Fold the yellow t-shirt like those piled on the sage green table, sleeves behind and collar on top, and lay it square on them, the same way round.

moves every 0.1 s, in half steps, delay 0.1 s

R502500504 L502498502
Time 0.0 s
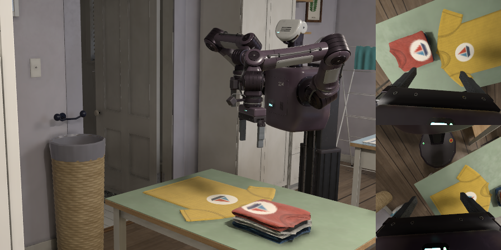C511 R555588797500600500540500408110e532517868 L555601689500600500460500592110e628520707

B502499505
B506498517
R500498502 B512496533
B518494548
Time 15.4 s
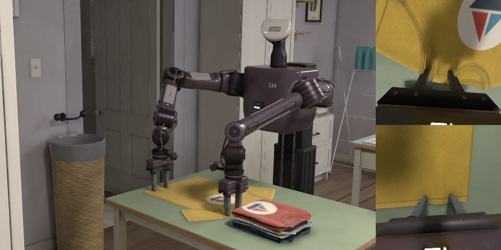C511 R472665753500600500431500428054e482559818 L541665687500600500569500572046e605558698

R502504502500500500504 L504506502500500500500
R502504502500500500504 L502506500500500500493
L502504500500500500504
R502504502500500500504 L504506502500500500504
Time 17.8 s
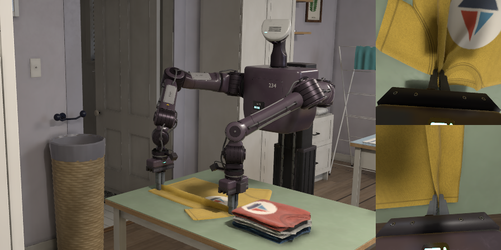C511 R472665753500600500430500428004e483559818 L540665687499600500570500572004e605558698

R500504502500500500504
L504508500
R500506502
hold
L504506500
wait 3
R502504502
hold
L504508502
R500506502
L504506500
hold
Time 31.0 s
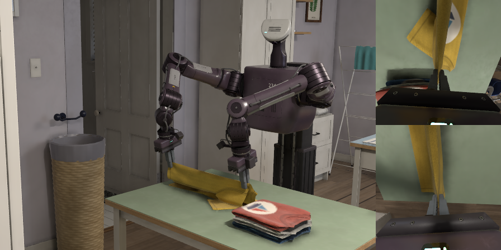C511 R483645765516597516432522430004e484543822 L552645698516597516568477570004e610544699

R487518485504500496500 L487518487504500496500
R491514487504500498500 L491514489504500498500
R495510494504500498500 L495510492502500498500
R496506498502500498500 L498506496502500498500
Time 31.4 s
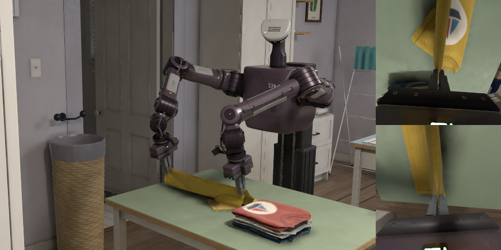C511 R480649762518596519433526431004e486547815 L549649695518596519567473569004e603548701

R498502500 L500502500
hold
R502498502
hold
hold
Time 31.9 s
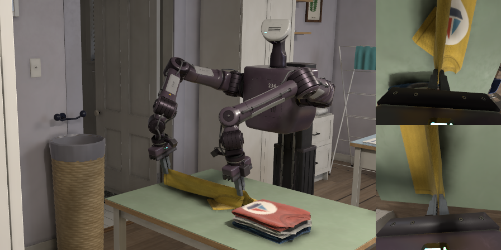C511 R479650761519596520433527431004e487548813 L549650695519596520567472569004e601549701

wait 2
R500500500 L500500500
R498502498 L498502498500500498500
R496506496502500498500 L497506494
R493508493 L493508491500500498500
R491510491502500498500 L491510489502500498500
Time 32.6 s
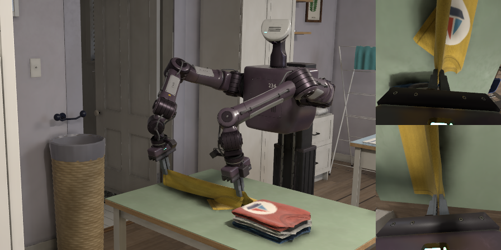C511 R478650760520596520433528431004e487549811 L548651694520596520566472569004e599550702

R491510491502500498500 L491510489
R491510489 L491510489
R489510489 L489508487500500500500
R489510489502500500500 L489510487500500498500
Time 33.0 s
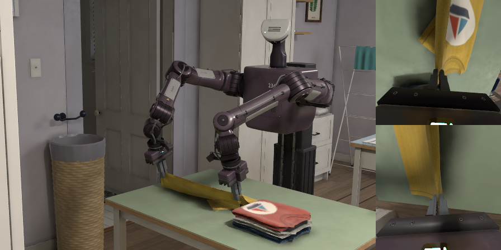C511 R476653758521595521434530431004e490552806 L545653691521595521566470569004e594552704

R489508489 L489510489
R489510489502500498500 L491510489502500500500
R491510491 L491510489502500500500
R493512491 L493512489500500498500
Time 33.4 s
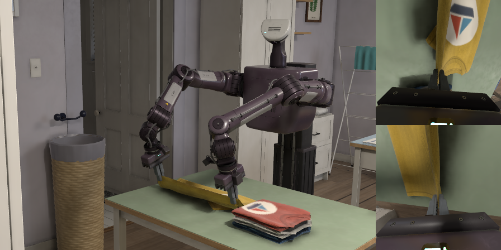C511 R473656755521595522434531432004e493556800 L542655688522595522566469569004e588556707

R493512491 L493512491500500498500
R493512493502500498500 L493512493
R495510494 L495512494
R496508496e524542474 L499508494500500500500e467550529
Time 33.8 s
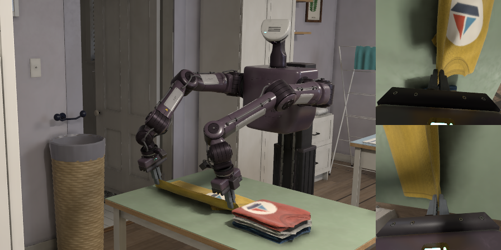C511 R470658752522595523434532432004e497561794 L540658685523595523565468568004e582562712

R500504500e520540480 L502504500e469560532
Re515530485 L503502506e478540522
R505500506 Le491516511
hold
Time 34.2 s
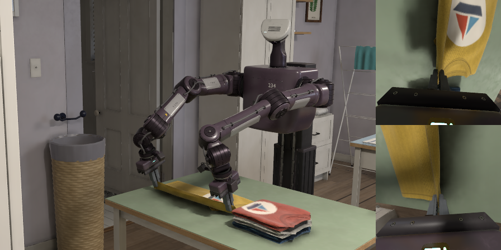C511 R469660751523595523434533432004e500567791 L538660684523595523566468568004e578570716

hold
hold
hold
R505498508 L507498507
R507498511 L509498509
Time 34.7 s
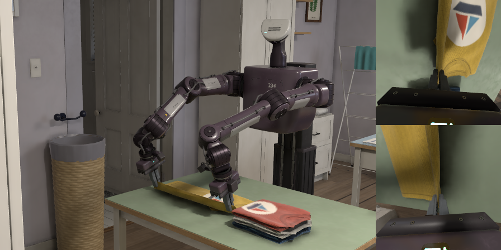C511 R469660751523595524434533432004e500567791 L538660684523595523565468568004e578570716

hold
hold
hold
R505502506498500502540 L510502505500500500540e500500500
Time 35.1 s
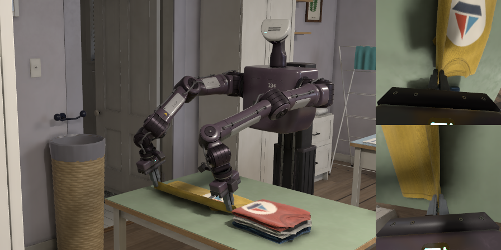C511 R469660751523595524434533432004e499566792 L539660684523595523566468568004e579570715

R503504506498500502540 L510504505500500502540e509496493
R503504506498500502540 L508504505498500504540e515494487
R504504502496500504540 L506504504496500504540e513494487
R500502500494500505540 L502502500496500506540
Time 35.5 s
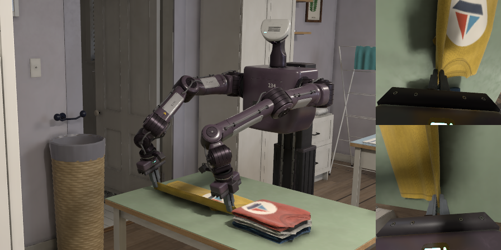C511 R469661751521595522434531431013e497566794 L539661684521595522566469569007e581568712

R496500498493500507528 L496498498493500507534
R494498496491500509500 L495496494491500509500
R493496491489500509500 L495496492491500509500
R493494491491500509500 L493496491491500509500
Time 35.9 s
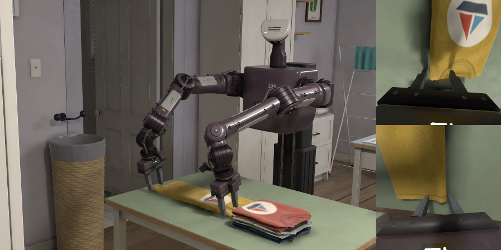C511 R468662750516597517433523430054e493563799 L538661683517597517567476570056e587565708

R493496491491500507500 L493496493491500507500
R494494496494500505500 L496494496494500505500
R496490498494500505500 L498490498494500505500
R498484498494500505500 L496486496493500507500
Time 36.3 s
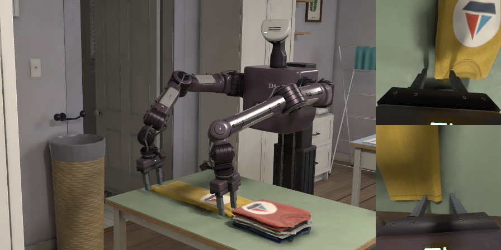C511 R466661748511599511432515429056e490561803 L536661681511599512569484571056e590563705

R496480498493500507500 L496480496493500507500
R496476496491500509500 L498474496491500509500
R497470494489502511500 L496470496489498511500
R498466498489508509500 L498468498489492509500
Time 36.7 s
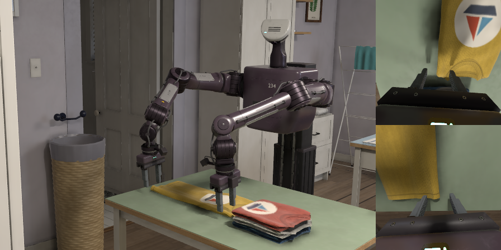C511 R465657746505600506431508428056e488558807 L534657679505600506569492572056e596559702

R502466500494514505500 L502468502494486505500
R504466502498520504500 L505466508498480502500
R506466500500526502500 L509464511498474500500
R508464499500528500500e504486498 L509462515500472500500
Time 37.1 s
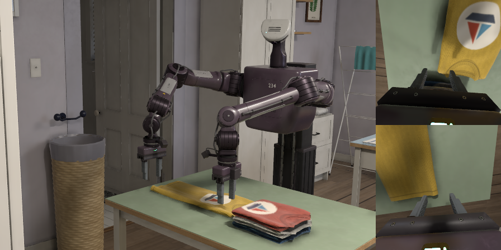C511 R464650746500600500424500435056e485554813 L534650680501600501562499579056e602555699

R510462499500528500500e508476495 L512462519500470500500
R512460499500530500500 L514462523500470500500e512478499
R514462499500530500500 L514462525500472500500e510470503
R514466499500528500500 L516466525500472500500e508468505
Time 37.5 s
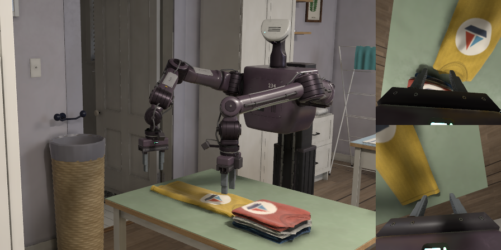C511 R466642745500600500411500454056e486549814 L536642683500600500543500590056e606551698

R514470499500528500500 L516468527500472500500e512474503
R512470497500528500500 L514470525500472500500e508482503
R514474497500528500500e511484489 L514474525502472500500e506482502
R514478497500530500500e511482489 L512478525502470500500e504480504
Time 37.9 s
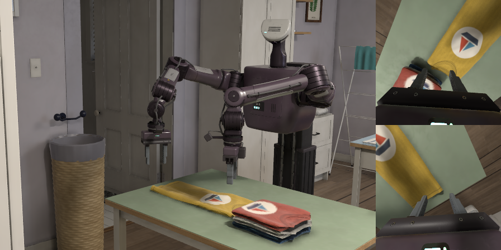C511 R469635744500600500403500474056e486547815 L539635688500600500522500597056e610545698

R516478497500530500500e511486489 L512480525500470500500e504484502
R518480496500530500500e511488487 L512480527500470498500e502486504
R519480494500532500500e511490487 L510480529500468500500e501482506
R519482494500532500500e511490487 L509482531500468500500e501484506
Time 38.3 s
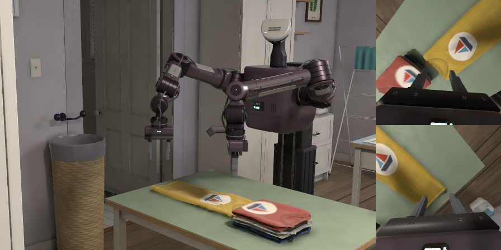C511 R472630743500600500400500497056e488542814 L541630694500600500499500600056e613540699

R519482494500530500500e511488487 L509482531500470500500e501486506
R521482494500530500500e511490487 L509482533500470500500e501484506
R523484492500532500500e509496487 L509482533500468500500e501488506
R525486492500532500500e509494485 L509484533500468500500e500494504
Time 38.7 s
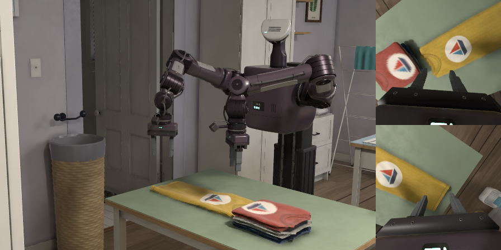C511 R476627741500600500402500521056e490539813 L543627700500600500476500597056e615536700

R525486490500530500500e513490485 L509486535500468500500e498490504
R525486490500530500500e511492483 L509488537502470500500e497484508
R527488490500532500500e513494483 L507488539502470500500e495488508
R527490490500532500500e515492483 L507490539500470500500
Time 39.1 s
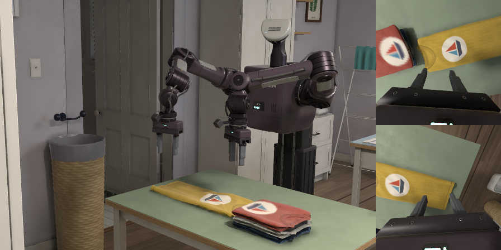C511 R481624738500600500410500544056e492537811 L545624707500600500453500588056e616533701

R525492490500530500500e511498483 L507492537500470500500
R523494490500526500500e509502485 L507492533500472500500
R521496492500522500500e509500485 L505496531500478498500
R517496493500516500500e511494487 L504498524500484500500
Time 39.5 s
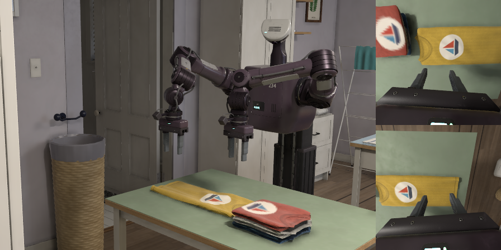C511 R486622736500600500422500563056e494536809 L546622715500600500434500575056e617533702

R512498497500510500500e511494489 L503498516500490500500
R506500500e507498493 L503498508
L502498504500498500500
hold
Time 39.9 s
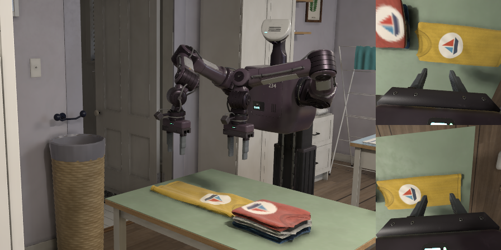C511 R489622735500600501428500569056e496534807 L547622718500600500428500570056e616533702

hold
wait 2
L500498500
R500498500 L498498500
L498500500
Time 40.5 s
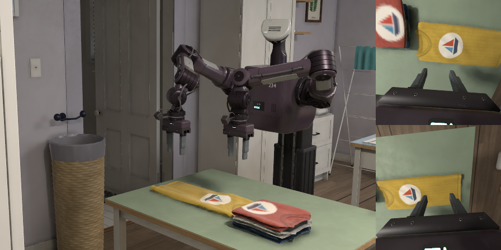C511 R488622734500600501428500569056e496534807 L546622718500600500428500569056e616533702

R500498500
hold
hold
R506502499498500500504 L495500510500500500504
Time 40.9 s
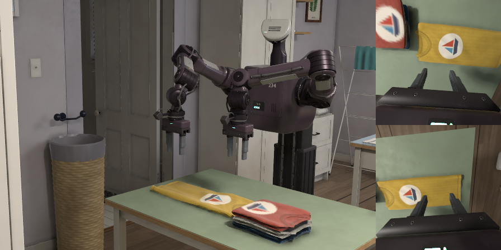C511 R488622734500600501428500569056e496534807 L546622718500600500428500569056e616533702

R511504493 L491502515
R515506487 L484506523
R520508482 L480508526
R524512476 L473512534
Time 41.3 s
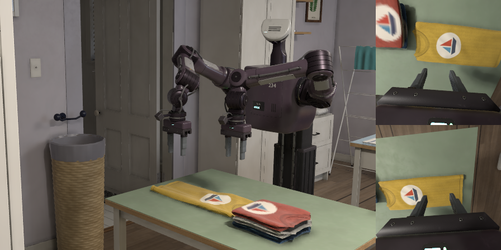C511 R490623732500600500428500569056e496535805 L544623721501600500428500569058e613533702

R529516470 L469516540
R531520470 L466520543
R531524470 L466524543e451534508
R529528470 L469528540e454552502
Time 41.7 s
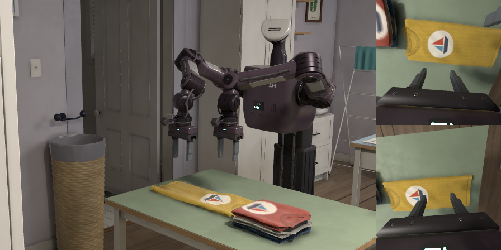C511 R496627725500600500428500569060e500538799 L537626729501600500428500569060e604535705

R526532474500502500500 L473532536e458560501
R522532478 L477532532500502502500e464558501
R517532483 L482532527e472544504
R502498504 L502498502500500500500e496504502
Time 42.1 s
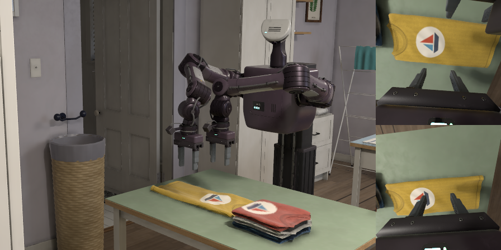C511 R501634719500600500428500570060e504543792 L530633736500600500428500569060e595547705

Le508486499
hold
hold
hold
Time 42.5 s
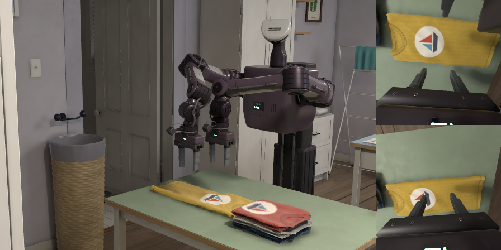C511 R501633719500600500428500570060e504543792 L531633737500600500428500570060e595547705

hold
R502500502 L502500502
R502502502 L502504502
R502504502 L502506502
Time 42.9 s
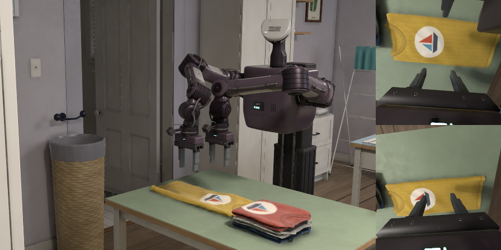C511 R501634719500600500428500570060e504543792 L530633736500600500428500569060e595547705

L502506502
R502502502 L502506502
L502504502
R502502504 L502504502
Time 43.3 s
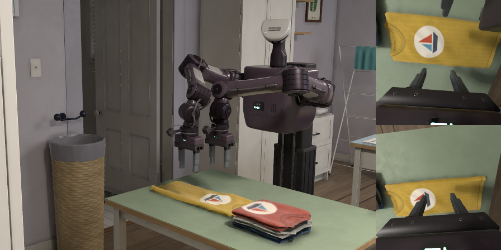C511 R501635719500600500428500570060e504543792 L531635736500600500428500569060e594548705

R502502504 L502506502
R502502502 L502506502
R502502502 L502504502
R502502502 L502504502
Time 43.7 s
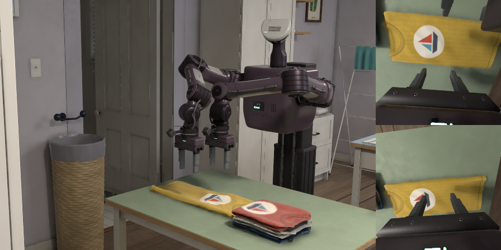C511 R501635719500600500428500570060e504544792 L531636737500600500428500569060e594549705

R502502502 L502504502
L500504502
hold
hold
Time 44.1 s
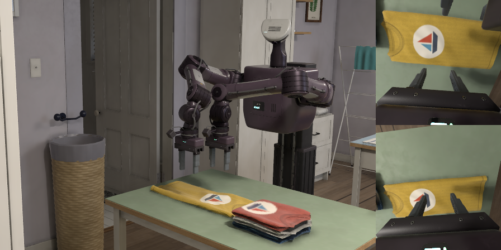C511 R501636719500600500428500570060e504544792 L531637737500600500428500569060e594549705

hold
R500498504
R497498508 L500498504 B500500502
R493500509500502500500 L495498508500502500500 B500500505
R491500513500504500500 L493498509500504500500 B500500507
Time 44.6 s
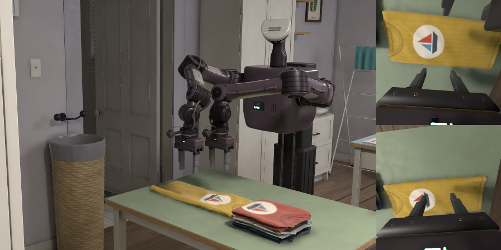C511 R501636719500600500428500570060e503544792 L530637737500600500428500569060e594549705

R489498517500504500500 L491498511500504500500 B500500509
R486498519500504500500 L489498513500504500500 B500500512
R484498523500506500500 L487500517500506500500 B500500514
R482498525500506500500 L484500519500506500500 B500500515
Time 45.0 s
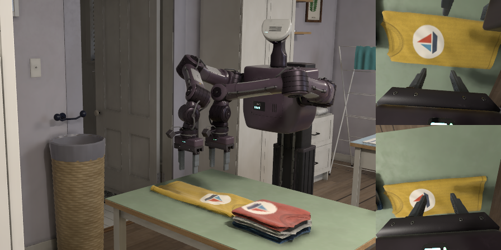C511 R501636719500600500428500570060e501544792 L530637737501600500428500570060e594549706

R478498526500506500500 L482498519500506500500 B500500516
R475500530500508500500 L480498520500508502500 B500500518
R473500532500508500500 L480498522500508502500 B500500520
R473498534500508500500 L478498524500508500500 B500500521
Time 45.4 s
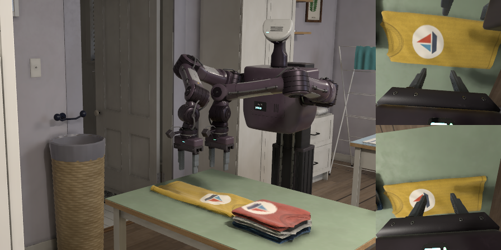C511 R500636720501600500429501570060e498543792 L530637737500600500428500570060e596550709

R473498536500510500500 L478500526500510500500 B500500522
R471498536502510500500 L476500526500510500500 B500500523
R471498536502508500500 L476498526500508500500 B500500523
R471498536500508502500 L476498526500508500500 B500500523
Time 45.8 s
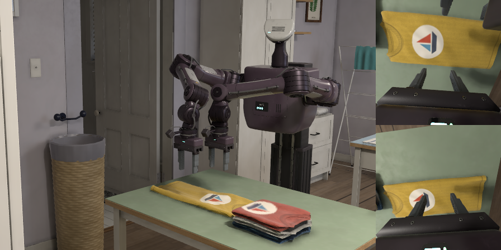C511 R500636720501600500429500570060e494543791 L530637737501600501428500570060e597550713

R471498538500510502500 L478498526500510502500e472496524 B500500523
R471498538500510500500 L478498526500510502500 B500500524
R471500536500510500500 L478498524500510500500 B500500523
R473500534500508500500 L478498522500508500500 B500500522
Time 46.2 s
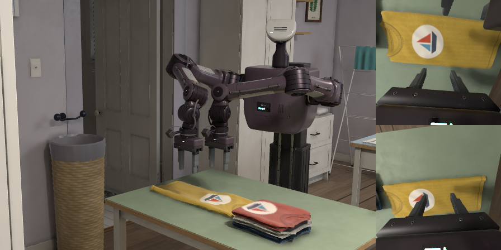C511 R500636720500600500429500570060e490543790 L530637737500600501428500570060e598549717

R473498532500508500500 L478500522500508500500 B500500521
R475498530500508500500e486496523 L480500522500508500500 B500500521
R478498528500508500500 L482498523500508502500 B500500519
R480498526500508500500 L484498519500508502500 B500500517
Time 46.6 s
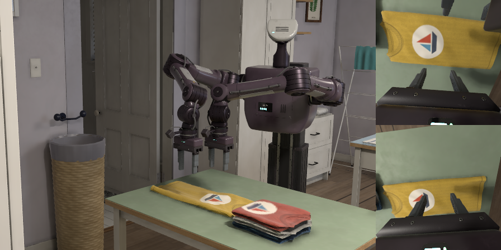C511 R500636720500600500428500570060e488542790 L530638737501600501428500570060e599550721

R482498527500506500500 L485498517500506500500 B500500516
R484498523500506500500 L487498517500506500500 B500500515
R486498519 L489498513 B500500512
R489498515500504500500 L493498511500504500500 B500500510
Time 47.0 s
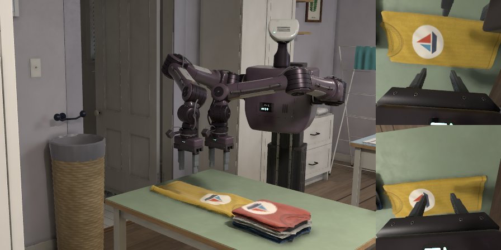C511 R500636720501600500429501570060e486542789 L530637737500600501428500570060e600550724

R493498511 L495498510 B500500508
R495498510500502502500 L497500508500502502500 B500500506
R498498506 L500500506
L502498502 B500500501
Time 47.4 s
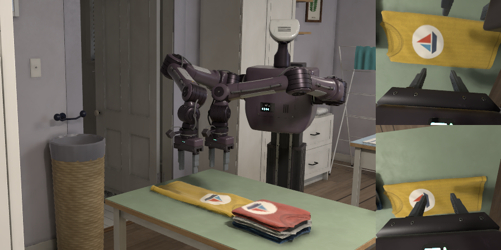C511 R500636720500600500428500570060e485542789 L530638737500600501428500570060e601550725

R502498502
hold
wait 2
R504502498 L502502502
R506508497 L501506506498500502500
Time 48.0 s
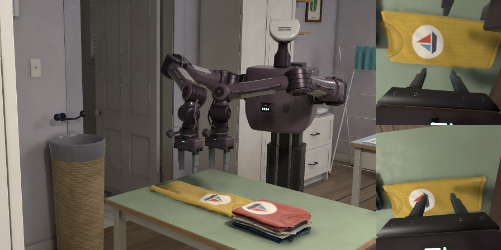C511 R500636720500600500428500570060e485542789 L530637737500600501428499570060e601550725

R506514495 L499512508496500504500
R509520493 L499516510496500506500
R509526491 L499522512496500506500
R509530491 L499526510494500505500
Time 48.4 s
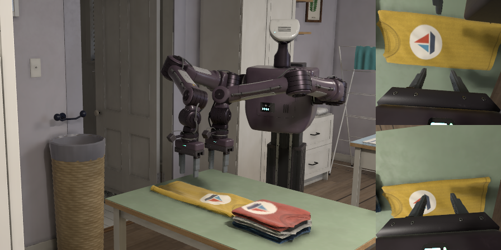C511 R502640718500600500428500570060e485544787 L529641739497600498428499570060e601551725

R509530491 L497528508492500505500
R509532493 L497530510493500507500
R504532496 L499532508496500506500
R504532498 L502532504496500504500
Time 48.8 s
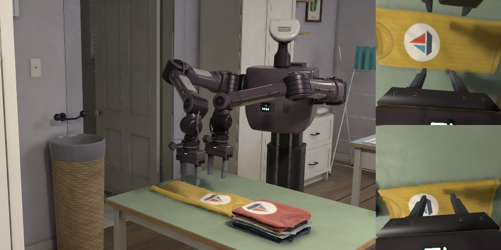C511 R503648716500600500428500570060e486548783 L528648740493599493428500570060e600555725

R506532499 L502534502
R504532500 L500534502
R504530500 L500532502
R504526500 L502530502
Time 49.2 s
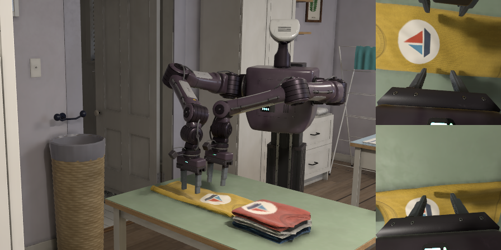C511 R503655715500600500428500570060e487552781 L528655741492599492428500570060e599559725

R502518502 L502522502500500502500e500526498
R502510500 L502514500e502526496
R502504500 L502506500
hold
